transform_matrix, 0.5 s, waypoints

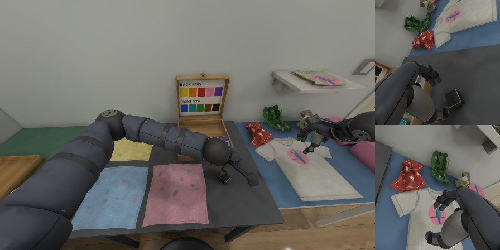R 498 -431 973, 0 0 -100, 96 -29 0, 51, tips 14 14 124, 24 80 125, 6 81 125, -9 40 66, -22 39 59. L 406 -131 904, 0 0 -100, -72 69 0, 52, tips 15 -14 124, 24 -80 125, 6 -81 125, -10 -40 66, -21 -39 60. Base. Head 5 42. Camera 133 7 1371, 74 7 -67, 9 -100 0
right matrix: 0.289 0.957 0.003 0.498 0.957 -0.289 -0.003 -0.431 -0.002 0.004 -1.000 0.973; gripper: 0.051; thumb: 0.014 0.014 0.124; index: 0.024 0.080 0.125; middle: 0.006 0.081 0.125; ring: -0.009 0.040 0.066; little: -0.022 0.039 0.059
left matrix: -0.690 -0.724 0.004 0.406 -0.724 0.690 0.001 -0.131 -0.003 -0.002 -1.000 0.904; gripper: 0.052; thumb: 0.015 -0.014 0.124; index: 0.024 -0.080 0.125; middle: 0.006 -0.081 0.125; ring: -0.010 -0.040 0.066; little: -0.021 -0.039 0.060
base: 0.000 0.000 0.000
head: 0.088 0.731

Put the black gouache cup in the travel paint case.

right matrix: 0.289 0.957 0.003 0.498 0.957 -0.289 -0.003 -0.431 -0.002 0.003 -1.000 0.972; gripper: 0.052; thumb: 0.015 0.014 0.124; middle: 0.006 0.080 0.125; little: -0.021 0.039 0.059
left matrix: -0.696 -0.718 0.003 0.404 -0.718 0.696 0.002 -0.132 -0.003 -0.001 -1.000 0.880; thumb: 0.015 -0.013 0.124; ring: -0.010 -0.040 0.065
head: 0.090 0.732
